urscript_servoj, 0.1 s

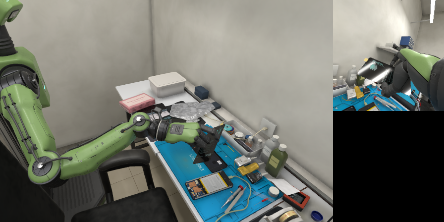R joints 15 65 94 -50 83, 591 -604 947, 69 -31 -65, 34 -66 67, 39, tips 16 10 114, 15 84 114, 6 44 63, -10 43 56. Torso joints 520. Camera 265 -974 1393, 36 75 -56, 90 -44 -1
servoj([0.2559, 1.1300, 1.6452, -0.8672, 1.4427])
rq_move(150)
set_thumb([0.016, 0.010, 0.114])
set_index([0.015, 0.084, 0.114])
set_middle([0.006, 0.044, 0.063])
set_ring([-0.010, 0.043, 0.056])
set_torso([0.520])

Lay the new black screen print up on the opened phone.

servoj([0.5055, 0.9059, 1.5396, -1.0319, 1.2089])
rq_move(190)
set_thumb([0.016, 0.020, 0.112])
set_index([0.016, 0.073, 0.112])
